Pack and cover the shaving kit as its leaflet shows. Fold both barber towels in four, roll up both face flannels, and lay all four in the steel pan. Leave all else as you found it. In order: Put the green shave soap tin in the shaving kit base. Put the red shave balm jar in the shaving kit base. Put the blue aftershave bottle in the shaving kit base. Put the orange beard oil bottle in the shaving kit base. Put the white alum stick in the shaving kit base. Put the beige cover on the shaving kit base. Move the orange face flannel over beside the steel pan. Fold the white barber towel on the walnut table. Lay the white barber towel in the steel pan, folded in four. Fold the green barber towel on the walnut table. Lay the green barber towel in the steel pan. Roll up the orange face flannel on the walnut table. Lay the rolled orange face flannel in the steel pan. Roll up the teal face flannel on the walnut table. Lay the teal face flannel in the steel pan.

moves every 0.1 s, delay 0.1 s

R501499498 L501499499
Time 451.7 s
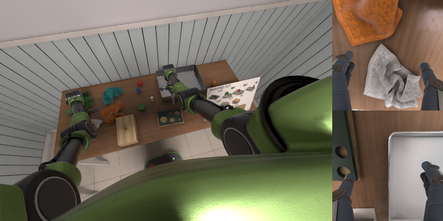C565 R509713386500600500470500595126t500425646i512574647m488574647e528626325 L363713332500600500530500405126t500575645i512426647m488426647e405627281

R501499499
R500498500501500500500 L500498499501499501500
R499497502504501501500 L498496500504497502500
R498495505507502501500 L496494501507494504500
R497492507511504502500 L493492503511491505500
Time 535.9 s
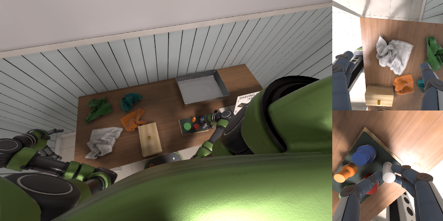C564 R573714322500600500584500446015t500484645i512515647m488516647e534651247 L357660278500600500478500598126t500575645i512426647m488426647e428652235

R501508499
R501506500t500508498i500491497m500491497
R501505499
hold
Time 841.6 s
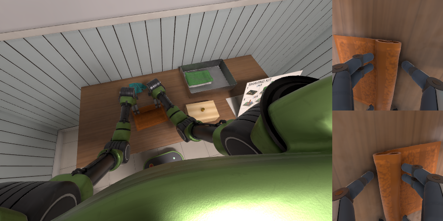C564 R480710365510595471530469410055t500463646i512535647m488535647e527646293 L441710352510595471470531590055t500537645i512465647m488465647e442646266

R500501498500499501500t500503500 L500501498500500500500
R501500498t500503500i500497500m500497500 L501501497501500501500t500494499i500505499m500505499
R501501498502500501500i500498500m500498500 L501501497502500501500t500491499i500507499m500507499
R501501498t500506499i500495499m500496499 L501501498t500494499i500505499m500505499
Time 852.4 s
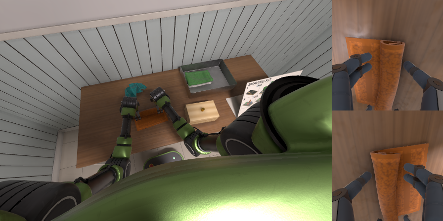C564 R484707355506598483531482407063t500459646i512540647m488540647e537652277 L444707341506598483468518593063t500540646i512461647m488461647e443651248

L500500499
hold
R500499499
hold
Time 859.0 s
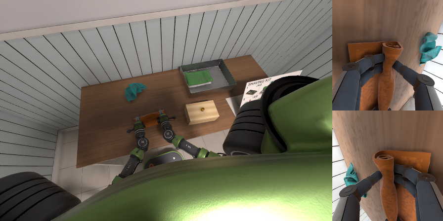C564 R489709341479574564523567429019t500481645i512518646m488518646e570649247 L449709328480574564477433571015t500517645i512485646m488485646e431650206

R502499494489500496500 L501499494489500497500t500503500i500496500m500496500
R502499494488500496500t500497500i500503500m500503500 L502499494488500496500t500505500i500496500m500495500
R501499493487500496500 L502499494487500496500t500505500i500495500m500495500
R501499493487500496500t500497500i500503500m500503500 L503499494487500496500t500504500i500496500m500496500
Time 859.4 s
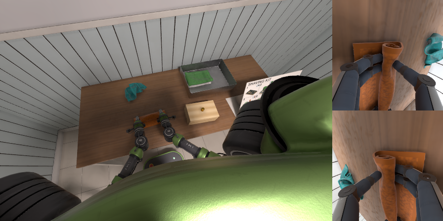C564 R489709340482582555525558422024t500479645i512520647m488520647e570649246 L449709326482582555475442578022t500520645i512481646m488481646e432650206

R501499493487500496500 L503499493487500496500t500503500
R502499493488499496500t500498500i500502500m500502500 L503499493488501496500t500503500i500497500m500497500
R502499493488499496500 L503500492488501496500
R502500492488499496500t500498500i500502500m500502500 L503500492488500496500t500502500i500497500m500497500
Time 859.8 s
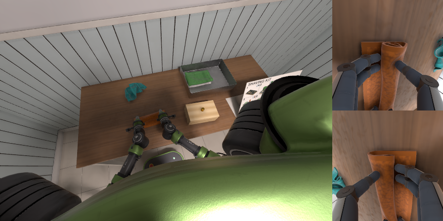C564 R490710338486588545527547416029t500476646i512522647m488523647e569649246 L450709325485588545473453584029t500524645i512478646m488478646e433650206

R502500492487500496500i500502500 L503500492488500496500
R502500492488500496500t500498500i500502500m500502500 L503500493488500496500t500502500i500498500m500498500
R502500492489500497500 L503500493489500496500
R503500491491500497500t500498500i500502500m500502500 L503500492491500497500t500502500i500498500m500498500
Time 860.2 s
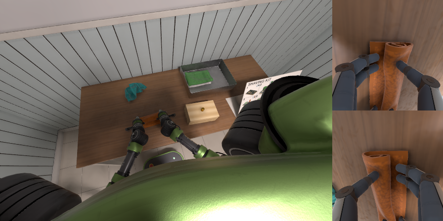C564 R491710335490594531529533410033t500474646i512525647m488525647e567650247 L451710322490594532471467590034t500526645i512475646m488475646e435650208

R503500491493500498500 L503499491493500497500
R503499490494500498500t500498500i500502500m500502500 L503499490494500498500t500501500i500498500
R503499490494500498500t500499500 L503499490494500498500t500501500
R503499491494500498500 L503500490494500498500
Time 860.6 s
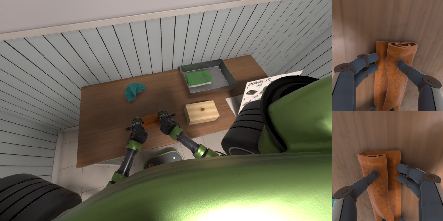C564 R492710332492597524530526408037t500472646i512526647m488526647e566650247 L452710319492597525470474592037t500528646i512474646m488474646e435650208

R502500493
hold
hold
hold
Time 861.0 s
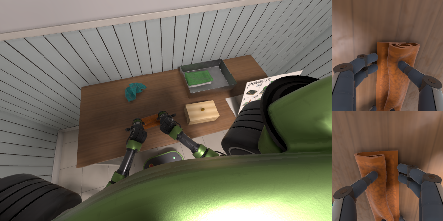C564 R492710330494598519530520407038t500472646i512527647m488527647e566650247 L452710317494598520470480593038t500528646i512473646m488473646e435650208

hold
R501494499501500500500 L500494499501500500500m500499500
R501489499502500501500t500499500i500501500m500501500 L500490498502500501500t500501500i500499500
R501486498504500501500 L500486497503500501500
R500485498t500496500i500504500m500504500 L501485498503499501500t500504500i500496500m500496500
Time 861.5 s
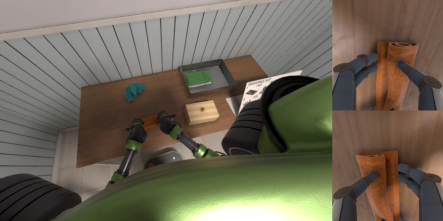C564 R492709330493598520530521407038t500472646i512527647m488527647e567650247 L452709317494598520470479593039t500529646i512473646m488473646e435650207

R499488502500500500500t500497500 L499487502500499500500t500503500i500497500
R498491507496500499500t500497500i500504500 L498491506496500499500t500504500i500496500m500496500
R497494511493500497500t500496500i500504500m500504500 L496494511493500498500t500504500i500496500m500496500
R496496512491500497500 L496495513491500497500t500504500i500496500m500496500
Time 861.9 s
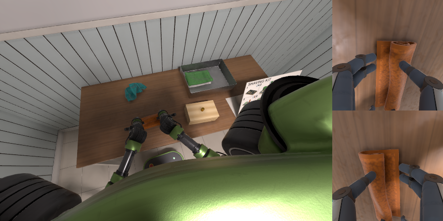C564 R492705331493598521530522407045t500468646i512531647m488531647e567650247 L452705317493598521470478593045t500532646i512469646m488470646e435650208

R495496513490500497500t500495500i500505500m500505500 L496496513490500497500t500505500i500495500m500495500
R495496513490500497500 L496496513490500497500
R495497514489499496500t500495500i500506500m500506500 L496498513489500497500t500505500i500495500m500495500
R495499514488499496500i500504500m500504500 L495500514488500496500m500496500
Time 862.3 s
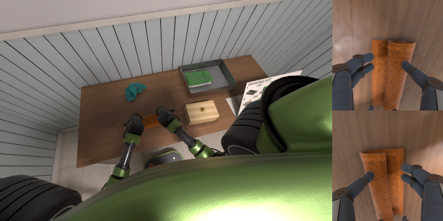C564 R491704334496599511530512405054t500464646i512535647m488535647e560652251 L451704321496599511469488594055t500537646i512465646m488465646e438652214

R495501515488499496500t500494500i500505500m500506500 L495501515488500496500t500505500i500495500m500494500
R495502515487500496500t500496500m500504500 L495502515488500495500
R496503512487500496500t500496500i500504500m500504500 L496503512488500496500t500504500i500496500m500496500
R497504509488500496500t500497500i500503500m500503500 L497504509488500496500t500503500i500496500m500497500
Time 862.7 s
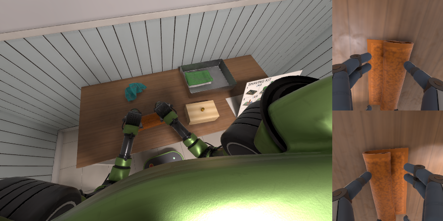C564 R489704339501600496531496405065t500458646i512540647m488541647e550653260 L449704326501600496469504595066t500542646i512460646m488459646e442653227

R498505505488500496500i500503500 L498505506488500496500i500497500
R499505504489500496500 L499505504489500496500
R500504502492500497500 L499503502492500497500
hold
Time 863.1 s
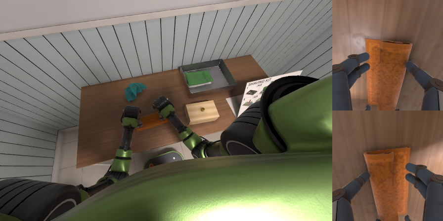C564 R489706341505599485531484406070t500456646i512543647m488543647e545653265 L449706327505599485469516594070t500544646i512457646m488457646e443653233

R500500500 L500500500
hold
hold
hold
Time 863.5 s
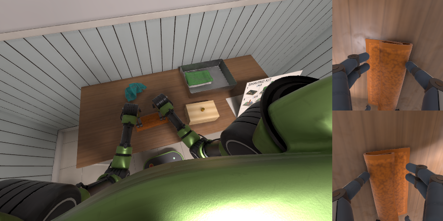C564 R489706341506598481530480407070t500456646i512543647m488543647e544653267 L449706328507598481469520593071t500544646i512457646m488457646e443653236

R499500503 L499500503
R498500506 L498500506
R497500509 L497500508
R497501509499500500500t500501500i500499500m500499500 L497501509499500500500i500501500
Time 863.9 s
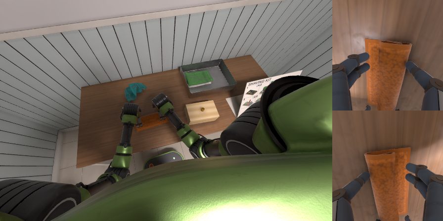C564 R488706342506598481530480407070t500456646i512543647m488543647e543653269 L448706329507598481469520593071t500544646i512457646m488457646e443653238

R497504508497500499500m500500499 L498503507496500499500
R498507506494500498500m500499500 L499507506493500498500t500499500m500501500
R499509504491499497500t500504500i500497500m500497500 L499509504491500497500
R499510503490500497500t500503500i500497500 L499510504491500497500t500497500i500503500m500503500
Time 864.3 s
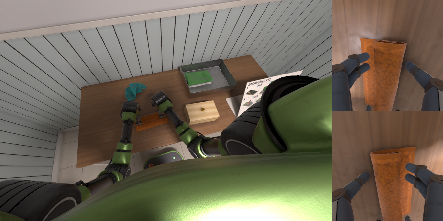C564 R488708345508597477530476408069t500456646i512543647m488542646e540652273 L448708331508597476470525592070t500544646i512457646m488457646e443652243

Rt500503500m500497500 L499508502t500497500
R500504500t500503500i500497500m500497500 L500504500t500497500i500503500m500503500
L500502498t500498500
R501501498501500500500t500506499i500495499m500495499 Lt500494500i500505500m500505500
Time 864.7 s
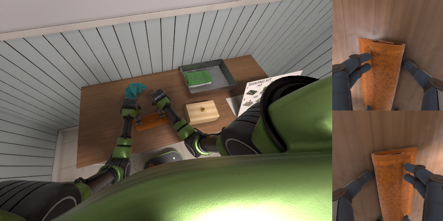C564 R487710345510595470530468410063t500460646i512540647m488540647e538652276 L447710332510595470470531590065t500541645i512459646m488459646e443652246

R501501498t500509498i500493499m500493499 L501502496t500491499i500507500m500507500
R500501498t500507499i500495500m500495500 L501502497501500500500t500493499i500505500m500505500
R500501498t500508499i500493500m500493500 Lt500491498i500508499m500508499
R500501498501500500500t500507500i500493500m500493500 L500500498t500492499i500508499m500508499
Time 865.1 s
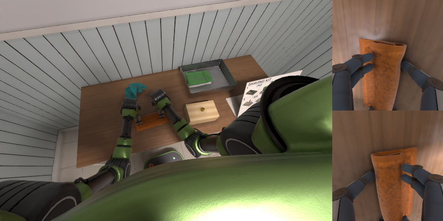C564 R487711345510595470530469410049t500467644i512534646m488534646e538652276 L447711332510595470470531590052t500534645i512465646m488465646e443652246

R501501497t500507499i500493499m500493499 L500500498501500501500t500493499i500508499m500508499
R501501497502500501500t500507499i500493499m500493499 L501501497t500494500i500506500m500507500
Rt500506499i500494499m500494499 L501501497501500501500t500494500i500506500m500506500
R501501498i500495500m500495500 L501501498501500500500t500494500i500505500m500505500
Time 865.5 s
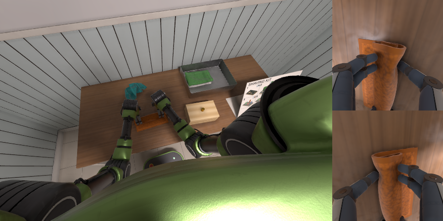C564 R488711344510595471530470409034t500475644i512527646m488526645e539652275 L447711331509595471470530591036t500526644i512473646m488473645e443652245

R501501498t500504500i500495500m500495500 L501501498501500500500t500495499i500505499m500505499
R501501498501500500500t500504500i500496500m500496500 L501501498501500500500t500495499i500505499m500505499
Rt500504500i500496500m500496500 Lt500496499i500505499m500505499
R500500498t500504500i500496500m500496500 L501500498502500500500i500504500
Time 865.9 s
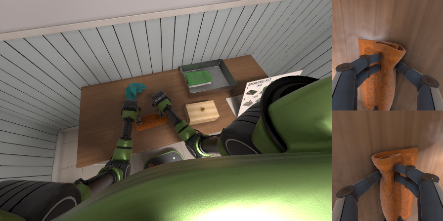C564 R488712344509596472530471409022t500481643i512521645m488520645e539652274 L448712331509596472470529591023t500519643i512479645m488480645e443652244

R500500498501500501500t500504499i500496499m500496499 L501500498t500497500i500503500m500503500
R500501498i500496499m500496499 L501501498t500497500i500503500m500503500
R501501498t500501501i500498500m500498500 L500501498t500497500i500503500
R501500498501500500500t500499502i500500501m500500501 Lt500499500i500502500
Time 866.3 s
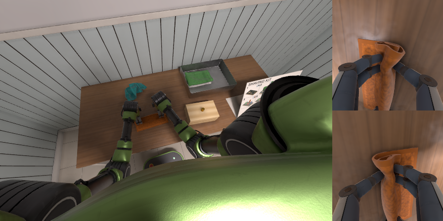C564 R488712344509596473530472409016t500484643i512518645m488517645e540652273 L448712331509596474470528591018t500517643i512482645m488482645e443652243

Rt500498502m500501501 Lt500500501m500501501
R500500499m500500501 Lt500501501i500500501m500500501
Lt500502501i500499501m500499501
hold
R501500499501500500500t500499500 L500499499501500501500t500501501
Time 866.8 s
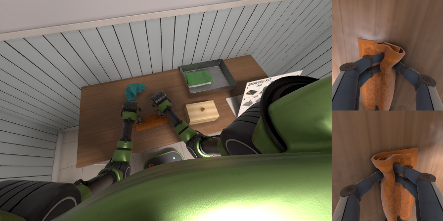C564 R488712344509596474530473409018t500483645i512518646m488518646e540652273 L448712330509596474470528591018t500518644i512483646m488483646e443652242

R501498498505500502500t500498500m500501500 L501498498505500502500t500501501
R501496498509500503500i500500501 L501496498509500504500t500501501i500499501m500499501
R501494497513500504500t500498501i500501501 L501494497513500504500t500502501m500498501
R501493497514500505500 L501493497515500505500m500499501
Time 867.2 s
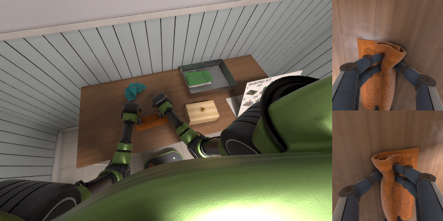C564 R488711343506598481530480407020t500481645i512519647m488519646e542653269 L448711330506598481469520593021t500519645i512482647m488482646e443653238

R501494496515500505500 L501493495516500505500t500501500
R502494494516500506500i500499500 L502494494516500505500t500499500
R502495493516499505500 L502495494516500505500t500499500
R502495492517499506500t500501500 L503495493516500505500
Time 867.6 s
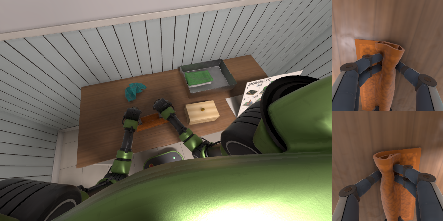C564 R488709343501600498531497405021t500480646i512519647m488519646e549653261 L448709329501600498469502595021t500520646i512481647m488481647e442653228

R502495492517500506500m500499500 L503495492516500506500
R503495491517500506500 L503496491517500506500
R504496490517500506500 L503497490518500506500
R504497488518500506500 L504498488519500506500
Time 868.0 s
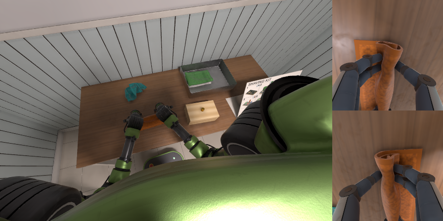C564 R489708341495599516531517406020t500481646i512518647m488518646e557652253 L449708328494599516469483594021t500519646i512481647m488481647e440653218

R504498487519500506500 L504498487519500506500
R504498486520500507500 L505498486520500506500
R504498486520500507500 L505498486520500507500
R505498486520500507500 L505498486520500507500
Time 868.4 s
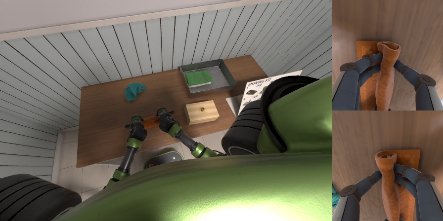C564 R490707338489593536529538412020t500481646i512518647m488518646e566650247 L450708324488593536470462588021t500519646i512481647m488481647e435650208

R504499486520499507500 L505498486520501507500
R504499486519499506500 L505498487519501506500
R503500486516499505500 L505500487516501505500
R503502487512500504500 L505502487512501503500
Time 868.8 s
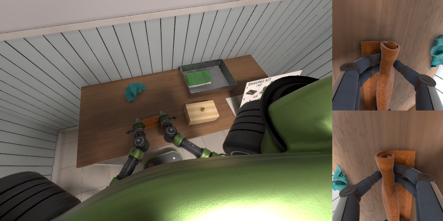C564 R491707334483583554526556421020t500481646i512518647m488518646e575647245 L451707321482583553474444578021t500519646i512481647m488481647e428648203

R504503488509500504500 L505504488509500503500
R504504488507500503500 L504504488507500502500
R505505487506500502500 L504504488507500502500
R504504488506500502500 L504504488506500502500
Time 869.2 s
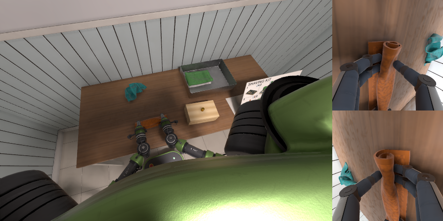C564 R492708330480577561524564427020t500481646i512518647m488518646e579646247 L452708317480577561476436573021t500519646i512481647m488481647e424647202

R503503491 L503503491
hold
hold
R500500499
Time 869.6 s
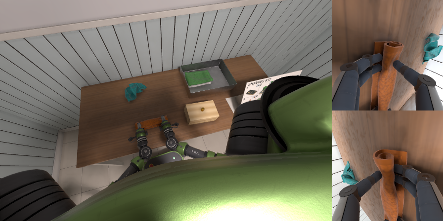C564 R493709328479575563523567429020t500481646i512518647m488518646e581646248 L453709315479574563476433571021t500519646i512481647m488481647e422647202

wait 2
R500500497497500499500t500499500i500501500m500502500 L501500497497500499500t500501500i500499500m500499500
R501500495493500498500t500497500i500503500m500503500 L502500495493500497500t500503500i500498500m500498500
R502500494489499497500 L502499494490500496500
R502499493488499496500t500497500i500504500m500503500 L502499493488500496500t500503500i500497500m500497500
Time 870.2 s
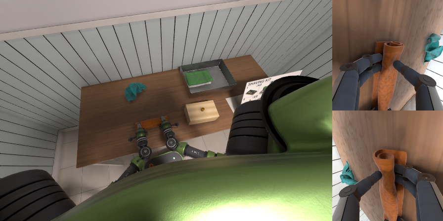C564 R493709328480577560524563427023t500479646i512520647m488520646e581645248 L453709314480577560475437573024t500521646i512480647m488480647e422647202

R502499493487500496500t500498500 L503499493487500496500
R502499493487500496500t500497500i500503500m500503500 L503500493487500496500t500503500i500497500m500497500
R502500493487500496500 L503500493487500496500
R503500493488500496500t500497500i500502500m500503500 L503500493488500496500t500503500i500497500m500497500
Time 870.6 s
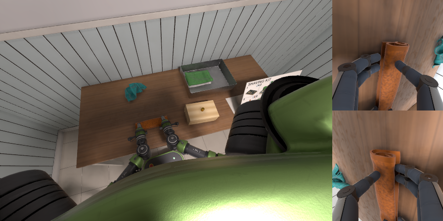C564 R494709325484586549527552419029t500476646i512523647m488523646e581645246 L454709312483586549473448581030t500524646i512478647m488477647e423647201

R503500492488500496500 L503500492488500496500
R502500492488500496500t500498500i500502500m500502500 L503500492488500496500t500502500i500498500m500498500
R502500492488500496500 L502500492488500496500
R502500492489500496500t500499500i500502500m500502500 L503500492489500496500t500501500i500498500m500498500
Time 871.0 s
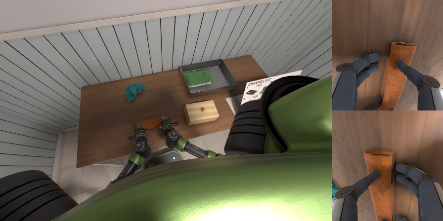C564 R495710323487591539528541413034t500474646i512525647m488525646e580646245 L455710310487591539471459586034t500526646i512475647m488475647e424647200

R503500491490500496500 L503500492490501496500
R503500491491499497500t500499500 L503500491491501497500t500501500
R503499490492499498500 L503500491492501497500
R503499490493500498500t500499500i500501500m500501500 L503499491493500498500t500502500i500499500m500499500
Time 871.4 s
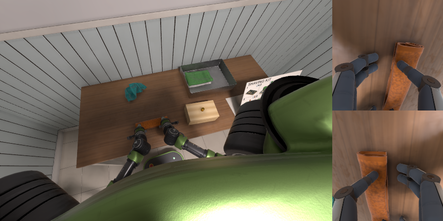C564 R496710320491596527530529409037t500472646i512526647m488527647e578646244 L456710306491596527470471591037t500527646i512473647m488473647e426647200

R503499490493500498500t500499500 L503499491494500498500
R503499491494500498500 L503499491494500498500
hold
R501500496 L501500496497500499500
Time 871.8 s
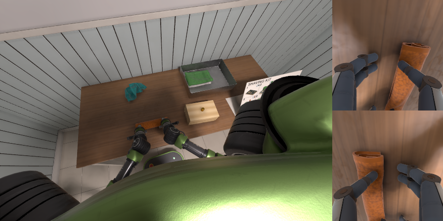C564 R497710317493597521531522407038t500471646i512527647m488527647e578646244 L457710304493597521470477593039t500529646i512473647m488473647e426647200

R501500498499500499500
L501499499
hold
hold
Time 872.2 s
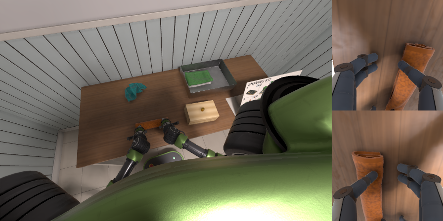C564 R497710316494598519531520407039t500471646i512527647m488527647e578646244 L457710303494598519469480593040t500529646i512473647m488473647e426647200

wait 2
Rt500500499 L499498499
R500498500 L499495499
R500495500 L497489499
R500492500 L494483500499499500500i500499500
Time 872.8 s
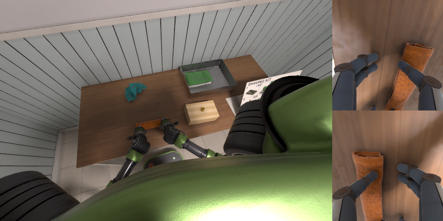C564 R497709316494598519531520407039t500471645i512527647m488527647e578646244 L457709303494598519470480593040t500529646i512473647m488473647e426647200

R500489500 L489478501498498499500
R500486500t500500501i500501500m500501500 L483476503496497498500t500501500i500498500m500498500
R498486501499501500500 L475478506495496498500
R495486503497501499500t500496501i500505500m500505500 L470480509493495497500t500502500
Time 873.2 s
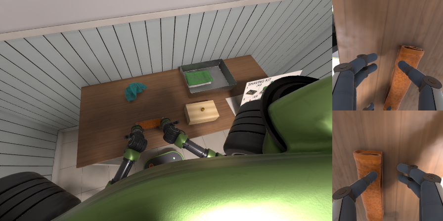C564 R497706316494598519531520407039t500471645i512527647m488528647e578646244 L453702303495599516467483593041t500529646i512472647m488472647e428647199

R490489508494502498500 L466482510492495497500
R485492512492503498500i500503500m500503500 L464483511492494497500i500499500m500498500
R480495515490503497500t500494500i500506500m500506500 L464484513492494497500
R477497517488504497500t500496500i500503500m500503500 L465485515492493497500
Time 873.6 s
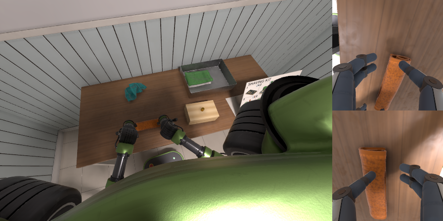C564 R493703319496599512529512405048t500467646i512532647m488532647e571649247 L441696307498600507460493592044t500531646i512470647m488470647e438649202

R475498517488504496500t500492500i500508500m500507500 L469485519494493498500
R474499515487504496500t500497500i500503500m500503500 L473485523496492498500
R472500512488503497500t500494500i500507500m500507500 L477486527497491499500
R471502510488503497500t500497500i500503500m500504500 L479486531499490500500
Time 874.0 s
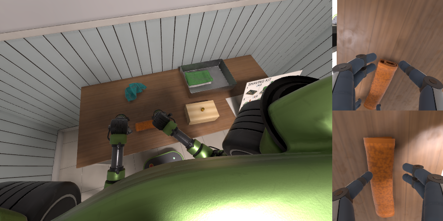C564 R486703323500600500525500403059t500461646i512537647m488537647e561652253 L433692312500600501454499589044t500531646i512470647m488469647e442651209

R471503508489503497500t500494500i500506500m500506500 L481486533499490500500
R472503507489503497500t500496500 L482486533500490501500
R474503505490503498500t500495500i500505500m500505500 L484487530500491501500
R477502504491502498500 L487489525500492501500
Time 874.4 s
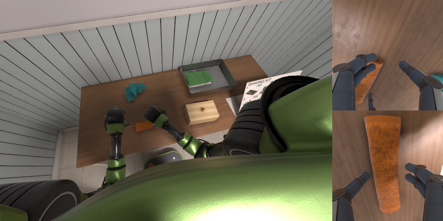C564 R477704326503599487522487403070t500456646i512543647m488543647e549653262 L427688322500600500445500583044t500531646i512470647m488469647e443653222

R484502503494502499500 L491492518500494500500
R489501501496501499500 L494494511500496500500
L497496506
hold
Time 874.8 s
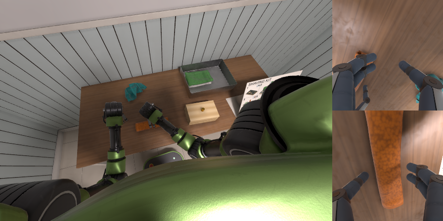C564 R472705327504598480520480404074t500453646i512545647m488545647e541653268 L424686328500600500439500580044t500531646i512470647m488469647e442653231

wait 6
L501499499
hold
hold
R501503500498500500500t500501500i500499500m500498500
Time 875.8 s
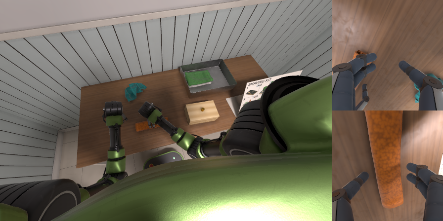C564 R472705327504598480520479404075t500453646i512545647m488545647e541653268 L424686329500600500439500579044t500531646i512470647m488469647e442653232

R501507500495500500500t500505499i500496499m500495500
R500509501494500499500t500501500i500499500m500499500
R500511501493500499500t500505500i500496500m500496500
R500511501493500498500t500499500i500501500m500501500
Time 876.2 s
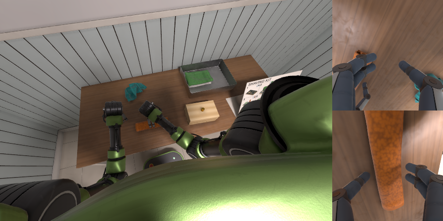C564 R472707327505597475519475405070t500456646i512543647m488543647e540653269 L424686329500600500439500579044t500531646i512470647m488469647e442653232

R500511500493500499500t500500499i500500499m500499500
R500508499t500501500i500499500m500499500
R501505498t500504500i500496500m500497500
R501502498500500500500i500497500
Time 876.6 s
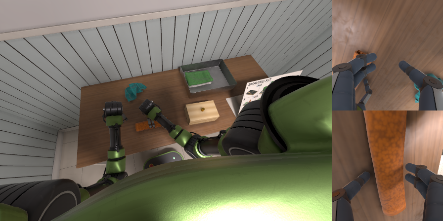C564 R472710327506595469519468407067t500458645i512542647m488541647e537652271 L424686329500600500439500579044t500531646i512470647m488469647e442653232

R501501498501500500500t500507500i500495500m500495500
R501501497t500509499i500493499m500492499
R501501497502500500500t500506499i500494499m500494499
R501501498t500508498i500492499m500492499
